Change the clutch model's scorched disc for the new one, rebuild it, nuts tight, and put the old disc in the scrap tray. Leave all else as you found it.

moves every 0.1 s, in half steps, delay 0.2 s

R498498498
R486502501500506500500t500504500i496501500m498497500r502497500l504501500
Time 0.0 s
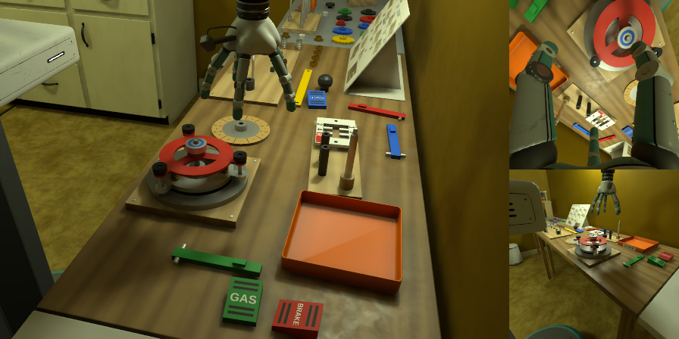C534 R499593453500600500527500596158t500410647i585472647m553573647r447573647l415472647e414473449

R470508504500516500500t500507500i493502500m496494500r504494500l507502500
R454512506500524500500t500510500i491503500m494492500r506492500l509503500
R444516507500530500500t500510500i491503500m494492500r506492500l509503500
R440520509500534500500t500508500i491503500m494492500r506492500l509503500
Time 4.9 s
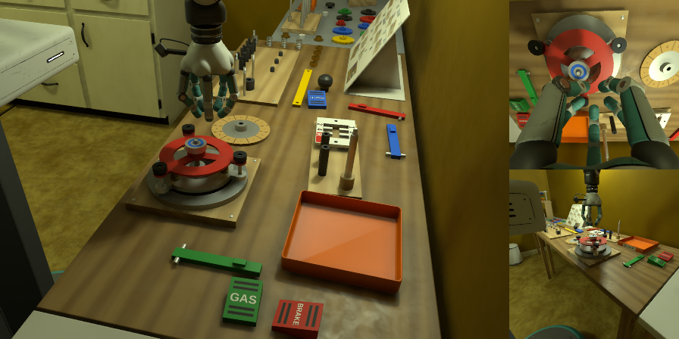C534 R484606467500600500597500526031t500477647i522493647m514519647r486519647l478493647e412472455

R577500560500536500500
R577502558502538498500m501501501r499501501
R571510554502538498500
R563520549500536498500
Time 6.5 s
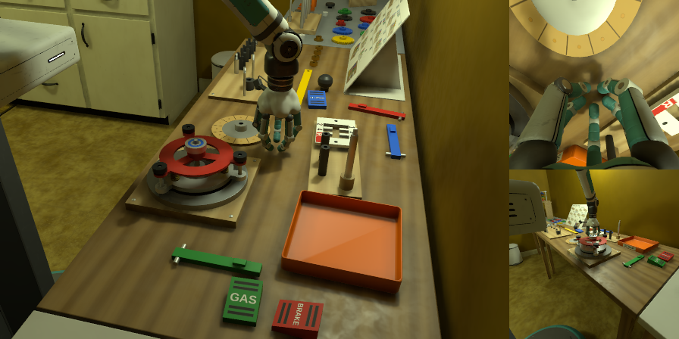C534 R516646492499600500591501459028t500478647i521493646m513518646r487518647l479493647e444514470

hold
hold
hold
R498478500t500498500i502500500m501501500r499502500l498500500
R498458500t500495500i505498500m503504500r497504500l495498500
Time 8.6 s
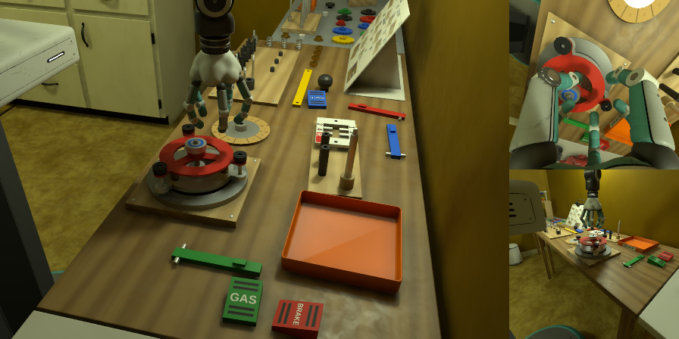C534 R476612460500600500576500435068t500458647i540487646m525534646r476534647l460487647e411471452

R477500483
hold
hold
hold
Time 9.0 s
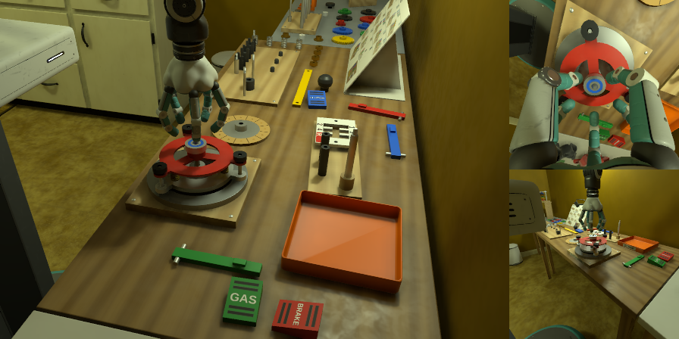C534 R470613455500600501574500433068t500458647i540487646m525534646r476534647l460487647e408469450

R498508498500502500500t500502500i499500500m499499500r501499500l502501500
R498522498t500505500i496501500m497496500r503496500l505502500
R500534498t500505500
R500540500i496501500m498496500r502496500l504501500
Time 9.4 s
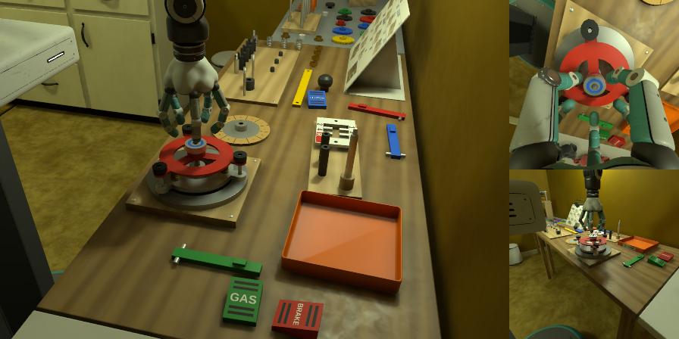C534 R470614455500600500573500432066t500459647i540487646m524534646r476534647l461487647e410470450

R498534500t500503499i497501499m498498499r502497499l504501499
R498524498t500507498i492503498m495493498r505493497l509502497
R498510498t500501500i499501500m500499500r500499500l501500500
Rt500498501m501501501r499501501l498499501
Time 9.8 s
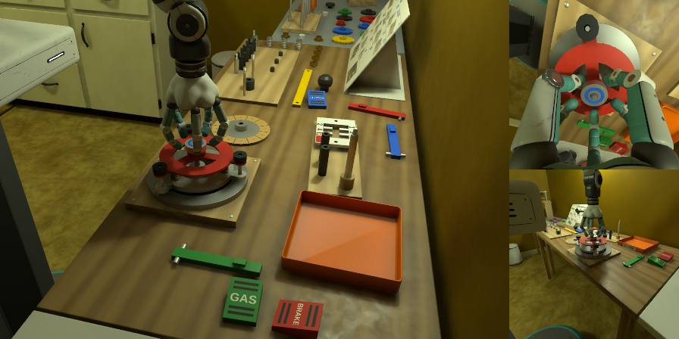C534 R470622456500600500573500432055t500465646i535489646m521529646r479529646l466489646e416474451

Ri502499501
hold
Rt500502500m499499500r501500500l501501500
Rt500506500i496501500m497496500r503497500l505502500
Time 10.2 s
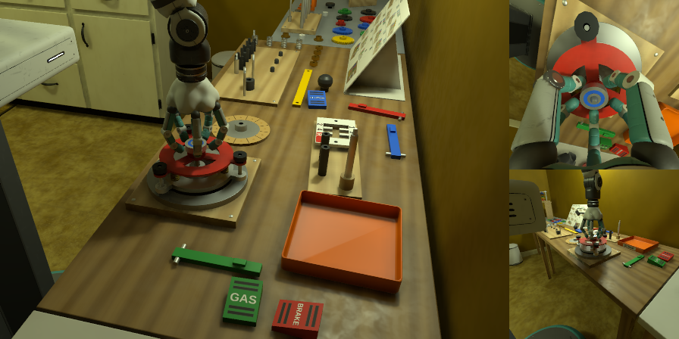C534 R470623456500600500573500432055t500464647i534489646m521529646r479528646l466489647e416474451

Rt500509500i493502500m495494500r505494500l508503500
Rt500510500i490503500m494492500r506491500l510503500
Rt500500499i490503500m494492500r506492500l505501500
Rt500501499i500501500m499499499r501499499l501500499
Rt500507497i495502497m496495496r504495496l507502496
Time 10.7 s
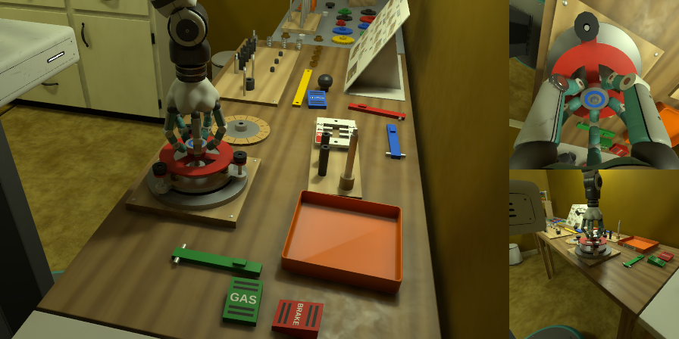C534 R470623456500600500573500432042t500471648i527491647m517523648r483524648l473491647e416474451

Rt500512496i490504494m493492494r507491494l512505494
R498496498i489503495m493490495r508490495l512505495
R498480498t500511496i488503495m492489495r509489495l513505495
R498460498t500512495i486503494m491487493r509488493l514505494
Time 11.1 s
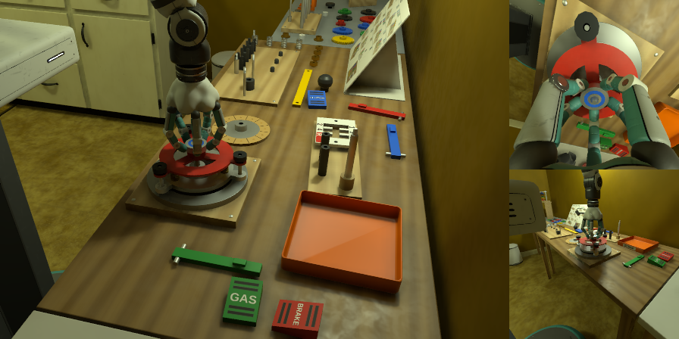C534 R470623456500600500573500432041t500473647i527492646m517523646r483523646l474491646e416474451

R502446502500502500500m490487493r510487493
R510442507500504500500l514505493
R535452526500508500500i486504493
R559466547500512500500r509487493
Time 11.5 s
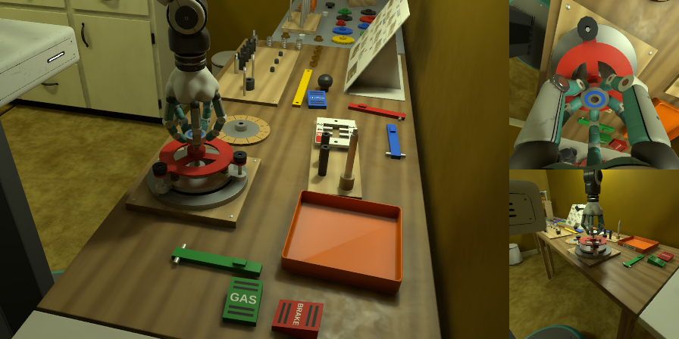C534 R471614456500600500573500431040t500473647i527491646m517523646r484523646l474492646e409470451

R575482560500512500500
R581492562500512500500
R582494564500514500500
R582496564500514500500
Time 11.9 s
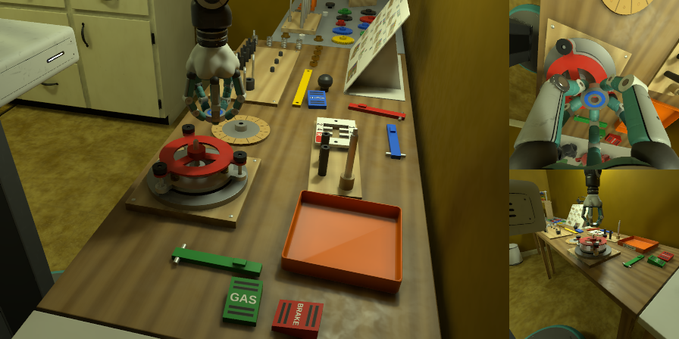C534 R488608469500600500566500425040t500473647i527492646m517523646r483523646l474492646e415475456

R582502564500512498500
R582510564502512498500
R577526560502514498500
R567546550502516498500
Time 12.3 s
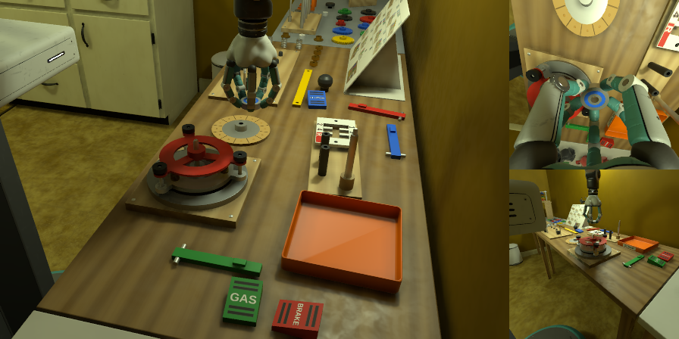C534 R504609481500600499559500419040t500473647i527492646m517523646r483523646l474492646e427486463

R544570534500514498500i485503493r510488493
R521588517500512498500
R504596506
R498594500
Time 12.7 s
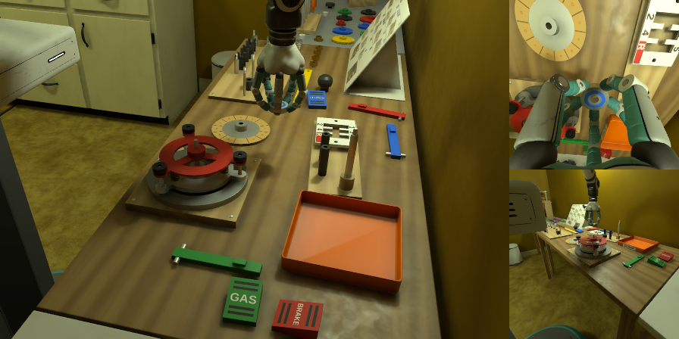C534 R517622491499600499550500413040t500473647i527492646m517523646r484523646l474492646e438502468

R496586498
R498572498
R498552498
R498532496
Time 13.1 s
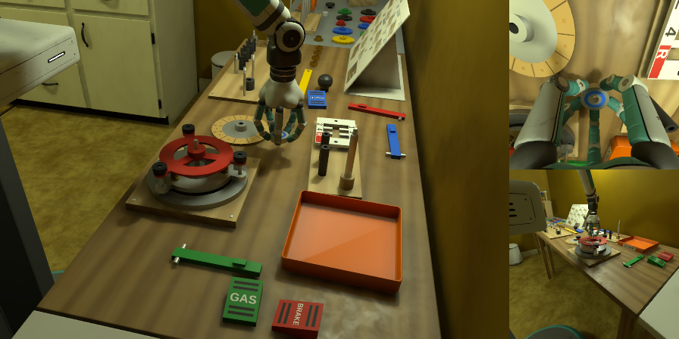C534 R517642492500600500548500412040t500473647i527491646m517523646r484523646l474492646e444514470

R496512498
R496500498
Rm489488493
R498500498
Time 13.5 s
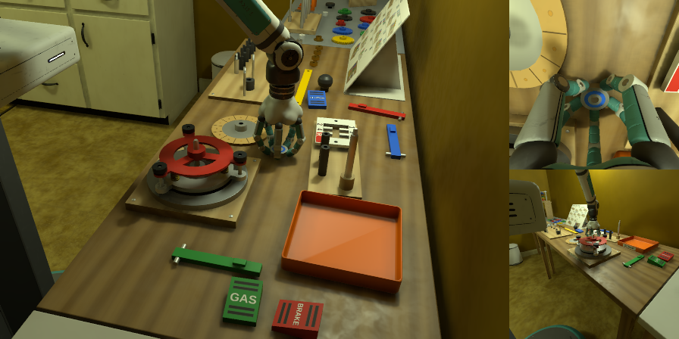C534 R517648492500600500548500412040t500473647i527492646m517523646r484523646l475492646e445517470

Rt500509496i489502495m491491495r507490495l511503495
Rt500503499i496501499m497497499r503497499l504501499
R498498498t500499500i501500500m501500500r500501500l499500500
hold
Rt500499500m500500499r500500499
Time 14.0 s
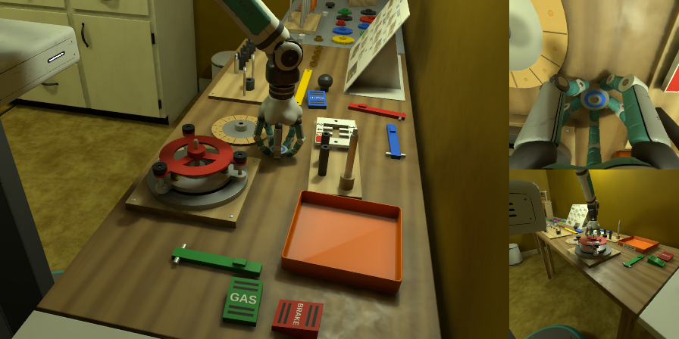C534 R518648492500600500548500412043t500472647i528491646m518524647r483524647l474492647e445517470

Ri500499500m500501500r500501500l499500500
R496494500t500497500i502499500m501502500r498502500l497499500
R496480500t500496500i503499500m502503500r498503500l496499500
R498460498l498499500
R500434498i501500500m501501500r499500500l499499500
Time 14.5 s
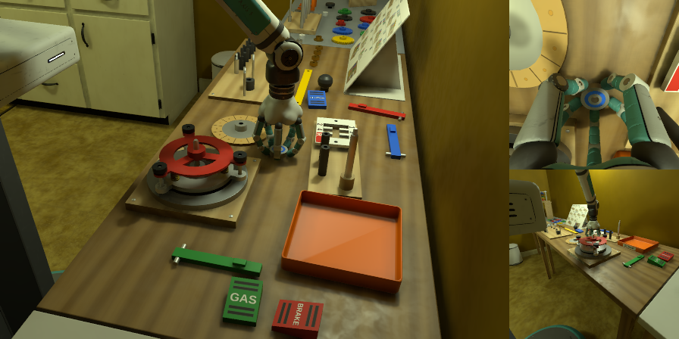C534 R517648492500600500548500412047t500469647i530491646m519526647r482526647l471491646e444515470

R496418498m499499500l499499500
R484408497500506500500m499499500
R468410492500514502500
R441428485500516502500
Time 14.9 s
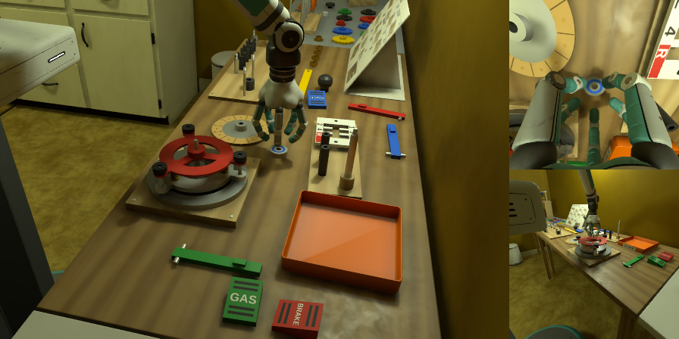C534 R517633492501600500548500412050t500467647i531490646m520527647r481527647l469490647e439504469

R417450478500518500500
R401470475500516500500
R394484474500514500500
R392494474500516502500
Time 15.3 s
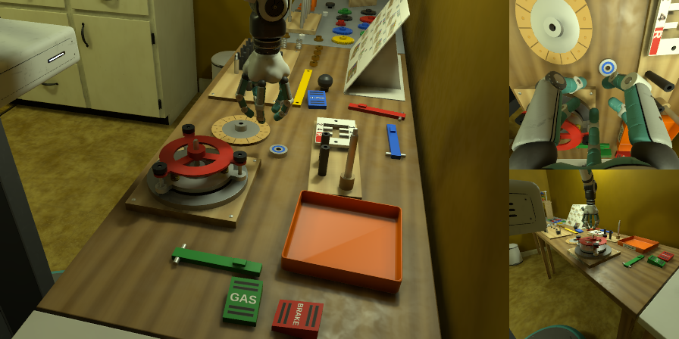C534 R503619488501600500536500407050t500467647i531490646m520526647r481527647l469490647e427487466

R392498474500516502500
R394500474500514502500
R400498473500512500500
R421498478500510500500
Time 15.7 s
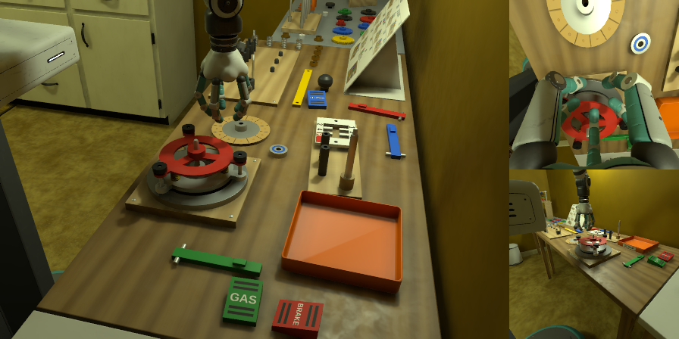C534 R479618483500600500525500403050t500467647i531490646m520526647r481527647l469490647e415476463

R443498485500508502500
R472498494
hold
R498500498
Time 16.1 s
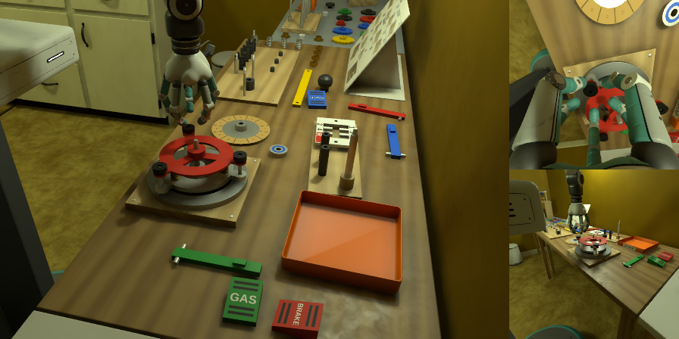C534 R464618479500600500518500402050t500467647i531490646m520526647r481527647l469490647e409471461

hold
R498500498t500502500i499500500m499499500r501499500l502501500
R498514498t500505500i495501500m497496500r503496500l505502500
R498532500t500505500
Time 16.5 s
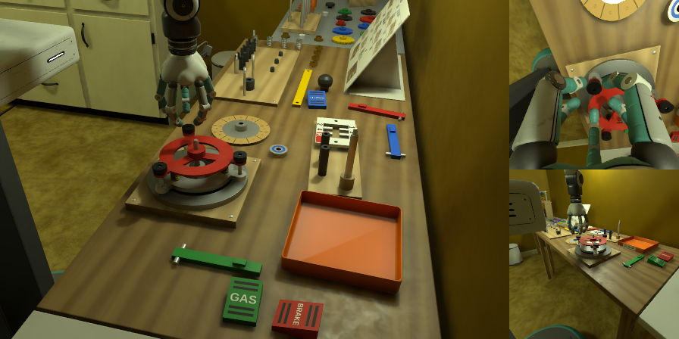C534 R464619479500600500518500402050t500467647i531490646m520526647r481527647l469490647e409471461

R498536500t500501500i498500500m499499500r501498500l501500500
R498530498t500504498i495502498m496496498r503495498l505502498
R498516498t500501500i499500500m499499500r501499500l501500500
R498504498t500502499i497501499m498497499r502498499l503501499
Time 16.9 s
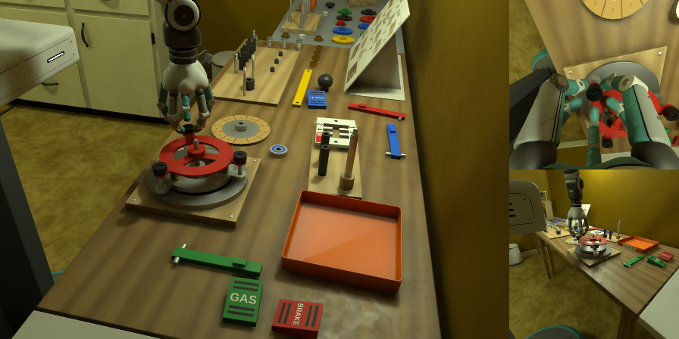C534 R463625479499600500518500402042t500472647i527491646m517523647r483523647l473491647e415475463

Rt500505498i493502497m496494497r505494497l508502497
Rt500499501i500500501m500500501r500500501l500500501
Rt500499502
R498498500500498500500t500501502i500500502m500500502r500500502l500500502
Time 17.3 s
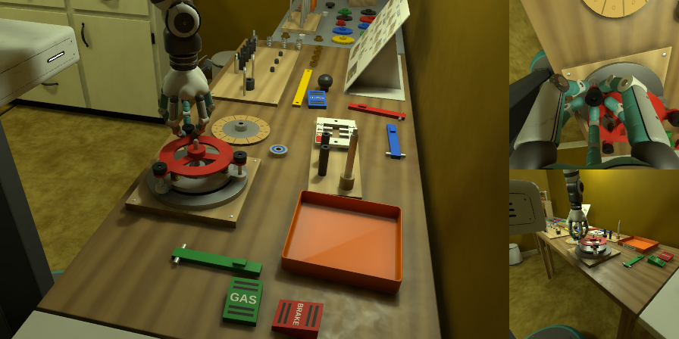C534 R463627479500600500518500402031t500476645i522493644m514519644r487519645l479493645e415476463

Rt500505500i496501500m498497500r502497500l504501500
R498498498500496498500t500506500i495502500m497496500r503496500l505502500
R498498498500492498500t500505500i495502500m497496500r503496500l505502500
R498498498500482500500t500501500i499500500m500499500r500499500l501500500
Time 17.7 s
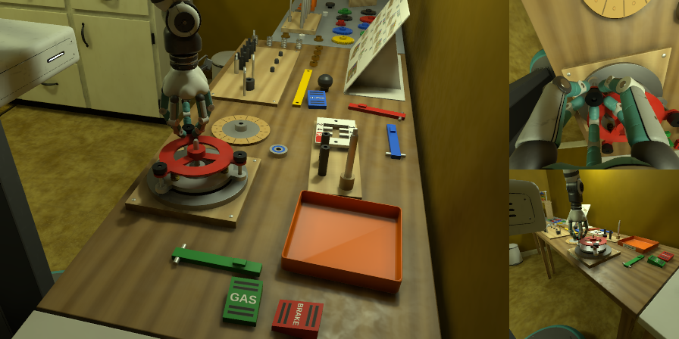C534 R464627479500600500520500402030t500478647i522493646m513519646r487519647l479493647e415476463

R498498498500470500500t500506496i491503495m495493495r505493495l509503495
R498500498500442500500t500512493i483505490m491487491r511487490l517506490
R498498498500412500500t500516491i478506487m488483488r514483487l521508486
R498496498500400500500i480504488m491483489r516485488l519509487
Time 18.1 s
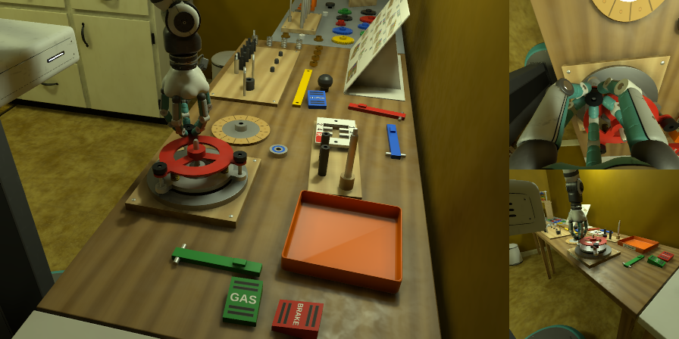C534 R464627479500600500538500408024t500480647i520495646m511516646r487516646l481493646e415476463

R498496498500398500500i480500488m494481489r517488488l516513488
R498494498500398500500i479495489m498479490r518490489l513517490
R498494500500398500500i478491490m501477490r520493490l510521491
R498494500500396500500i477490489m502476490l510522490
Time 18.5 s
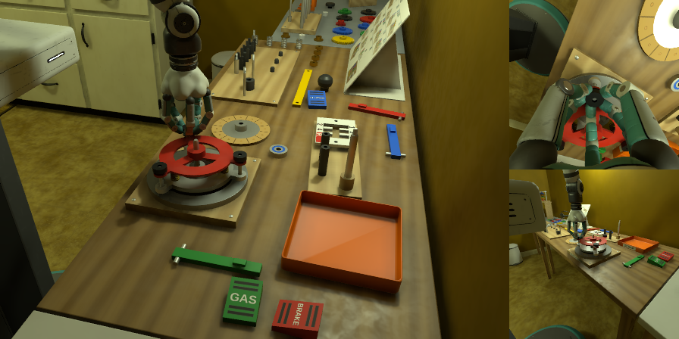C534 R463627479500600500591500458022t500481646i520502644m504519644r484510644l487487644e415476463

R498494500500396500500
R498496502500398500500i476497487m495479488l513514490
R496496502500398500500i477502487m492480488r512486490l514507491
R496496502500398500500i477505487r510485490l514504492
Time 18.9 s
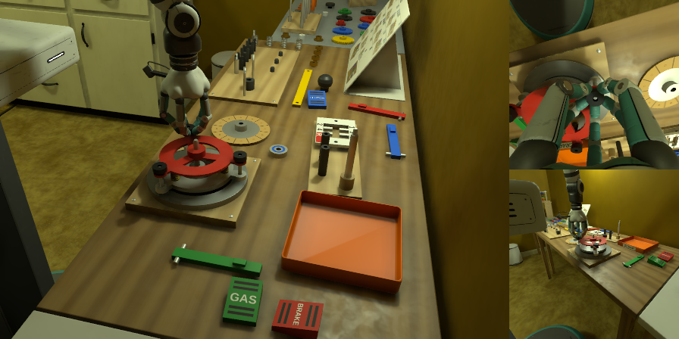C534 R464627478500600500594500534023t500481646i520491646m513516646r492517645l483499644e415476463

R494496502500398500500i478506486m490481487r509485490
R492496500500398500500t500515491i478507487m490480487l514505492
R492498500500400500500
R492498498500400500500l514505491
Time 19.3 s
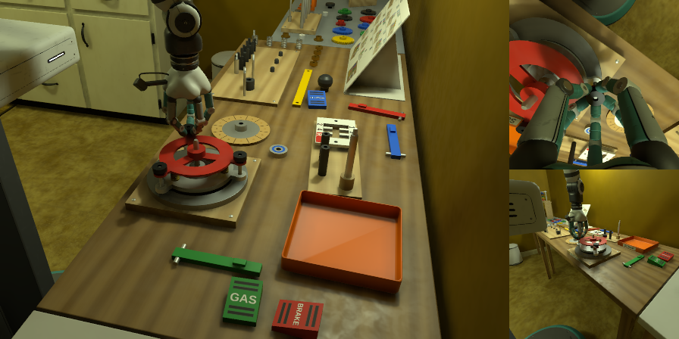C534 R464627479500600500543500590023t500480646i520491646m512516646r491516645l483497645e415476463

R492496498498398500500
R492496498498398502500i478507486m492480487r510486490l515504491
R492498496500398502500
R494496496500398500500
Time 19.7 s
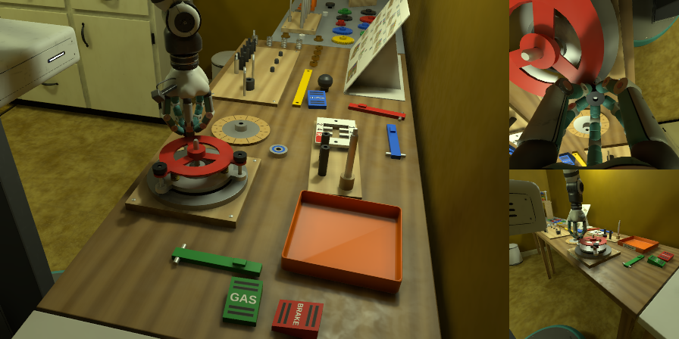C534 R464627479501600500468500595023t500480646i520492646m512516646r491516645l484496645e415476463

R494496494500398500500
R494496494500398500500i478508486m492479487r509486490l515503491
R496496494500400500500
R496496494500404500500
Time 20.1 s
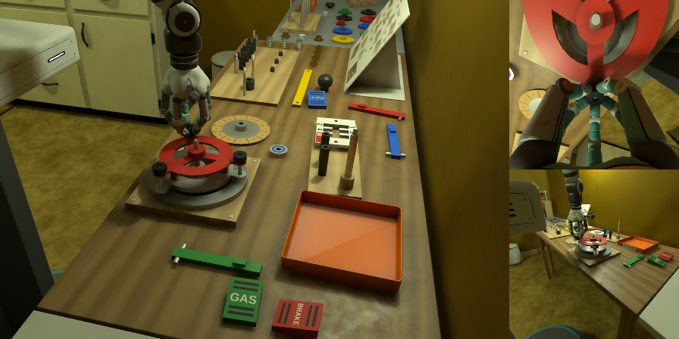C534 R464627479500600500411500545023t500481646i520492646m512516646r491515645l484496645e415476463

R498496494500438500500i477508485m493478487r510487490
R498496494500476500500
hold
Ri478507486m494478487r511488491l514505492
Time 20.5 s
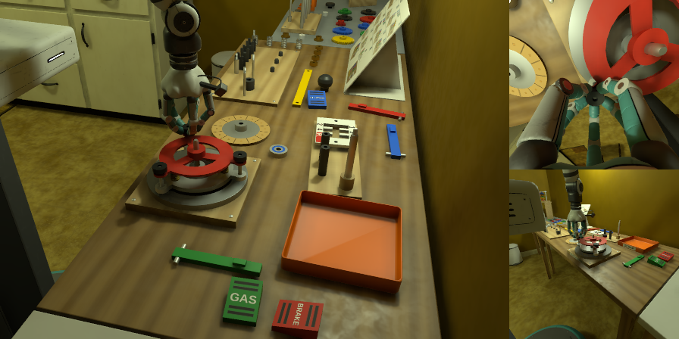C534 R463627479500600500401500490023t500481646i520493646m511517645r490515645l483495645e415476463

Rt500512493i482506489m493483490r509490493l512504493
Rt500505498i493502497m498493497r503496498l505501498
R500496494498504500500t500499500i501500500m501500500r499500500l500499500
R498498494498508500500m501500500
R498498496500514500500r500500499l500500499
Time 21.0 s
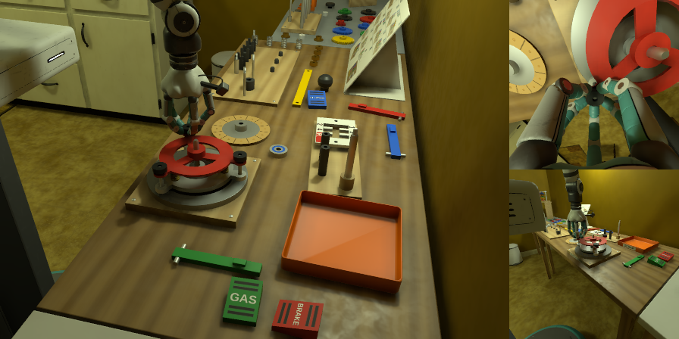C534 R463627479500600500401500489024t500480646i520493646m510517646r489515646l482495645e415476463

R498498496500546500500t500500499i501500499m501500499r501500499l500500499
R498498496500584500500t500498499i503499500m502502499r500502499l499499499
R498498498500600500500t500497499r499501499l499499499
R498498498500604500500t500498500i502499500
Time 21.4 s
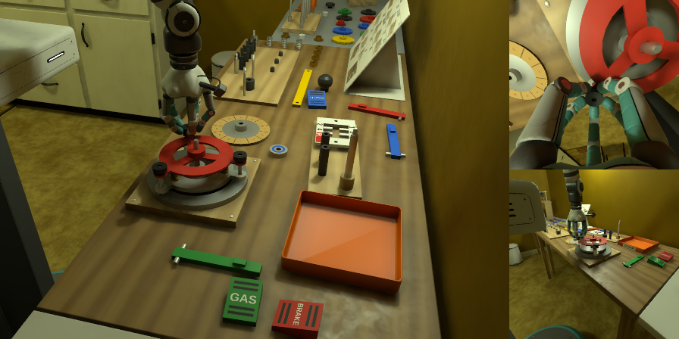C534 R464626479500600500401500515028t500478646i521493645m512518645r488518646l480494646e415475463

R498500498500604500500l500499499
R498498498500604500500l500499500
R498498500500604500500
R498498498500604500500
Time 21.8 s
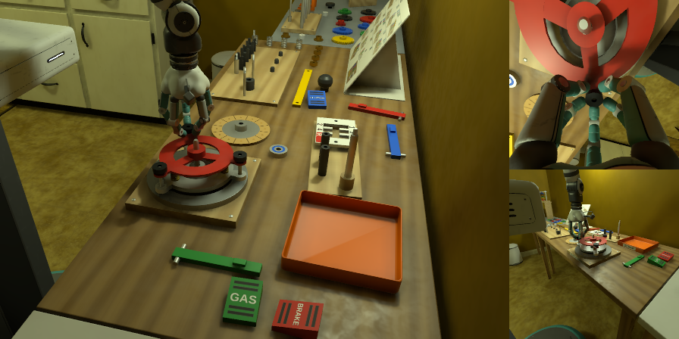C534 R464627479500600500441500581032t500476646i524492646m513520645r486519645l479493645e415476463

R498498498500604500500m501500501l499500501
R498498498500604500500t500499501i501500501r499501501l498500501
R496498500500602500500m501501501r499502501l498500501
R496498500500602500500t500499501m501501501l498499501
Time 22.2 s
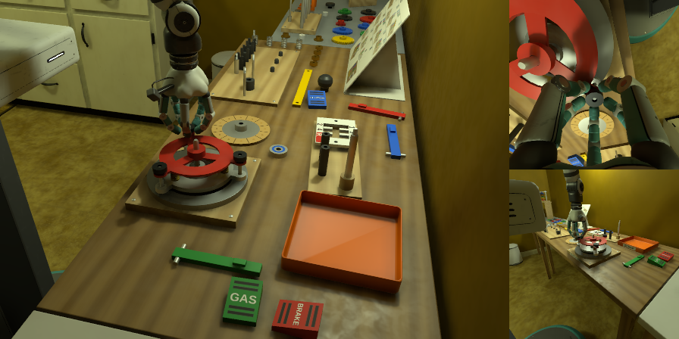C534 R464627479500600500526500596033t500475646i524492646m514520646r486519645l478493646e415476463

R498498498500604500500t500499500r499501501
R498498498500604500500r499501501
R498498498500604500500l499500500
R498498498500604500500
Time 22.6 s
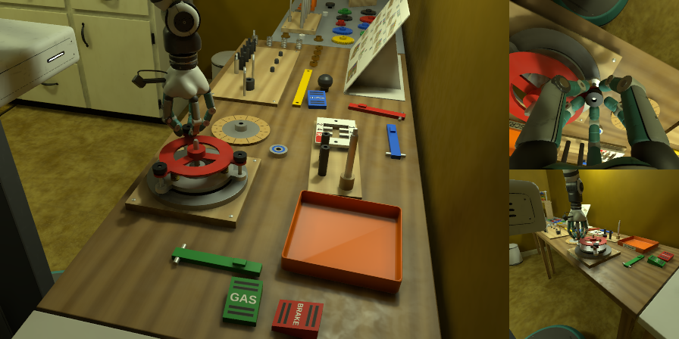C534 R464627479500600500582500558035t500474647i525492646m515521647r485521646l476492646e415475463

R498498498500604500500
R498498500500604500500
R498498500500604500500
R498498498500604498500
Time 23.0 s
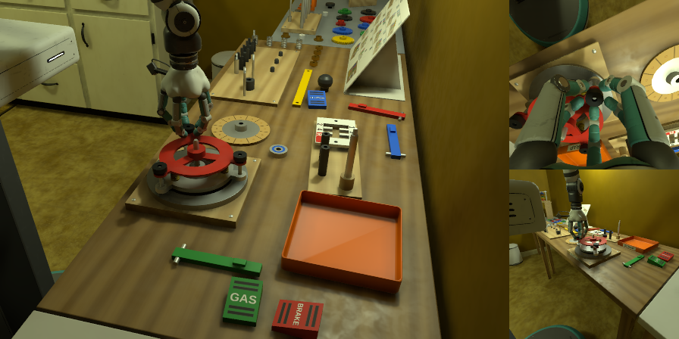C534 R464627479500600500598500482036t500474647i525492646m515521647r485521647l475492646e415476463

R498498498500604498500
R498498498500604500500
R498498498500604500500
R498498498500602500500
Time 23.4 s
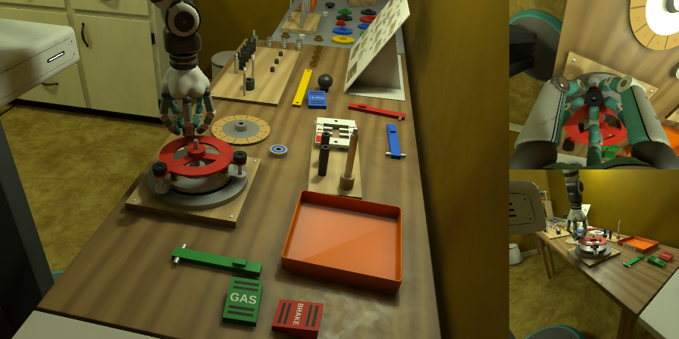C534 R464627479500600500547500412036t500474647i525492646m515521647r485521647l475492646e415476463

R498498500500602500500
R498498500500604498500
R496498498500604498500
R496498498500604500500
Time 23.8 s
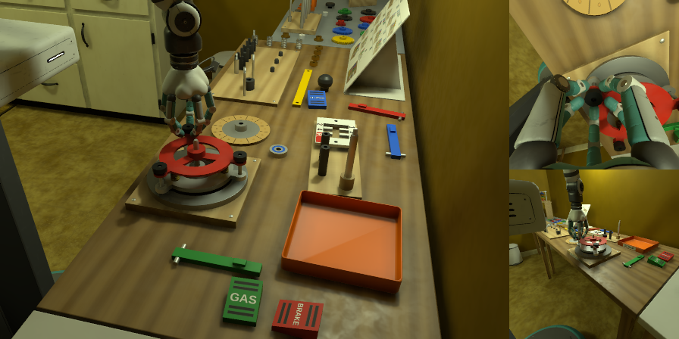C534 R464627479500600500480500402036t500474647i525492646m515521647r485521647l475492646e415476463

R498498498500604500500
R498498498500580500500
R498498498500538500500
hold
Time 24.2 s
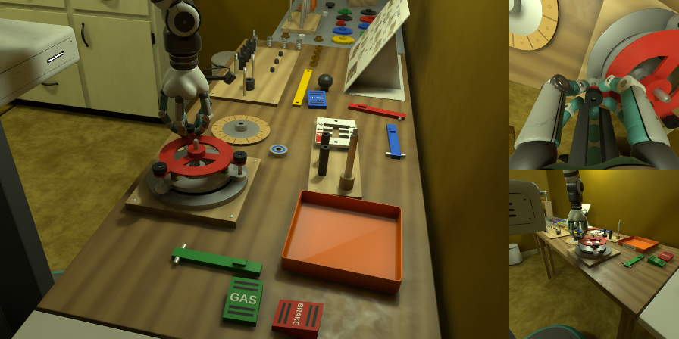C534 R464627479500600500415500448036t500474647i525492646m515521647r485521647l475492646e415476463

hold
R498498500t500502500i499501500m499498500r501498500l501500500
R498498500500496498500t500505500i496502500m497496500r503496500l504501500
R498498498500494498500i496502500m497495500r503496500
